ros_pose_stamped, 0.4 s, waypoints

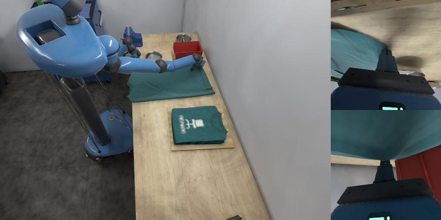R 858 -336 901, 69 15 -71, -21 98 0, 2. L 459 22 900, 26 -33 -91, 80 60 1, 4. Base. Camera -292 -1037 1991, 42 41 -81, 72 -69 3
right_pose: {position: {x: 0.8578, y: -0.3364, z: 0.9011}, orientation: {x: -0.097, y: 0.918, z: 0.041, w: 0.382}}
right_gripper: {position: 0.0020}
left_pose: {position: {x: 0.4588, y: 0.0217, z: 0.9002}, orientation: {x: 0.438, y: 0.873, z: -0.094, w: 0.194}}
left_gripper: {position: 0.0040}
base: {forward: 0.0000, left: 0.0000, turn_left: 0.000}

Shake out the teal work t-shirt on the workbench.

right_pose: {position: {x: 0.8585, y: -0.3374, z: 0.8997}, orientation: {x: -0.097, y: 0.919, z: 0.042, w: 0.379}}
right_gripper: {position: 0.0029}
left_pose: {position: {x: 0.4539, y: 0.0148, z: 0.9068}, orientation: {x: 0.424, y: 0.876, z: -0.103, w: 0.208}}
left_gripper: {position: 0.0052}
base: {forward: -0.0001, left: 0.0000, turn_left: 0.000}
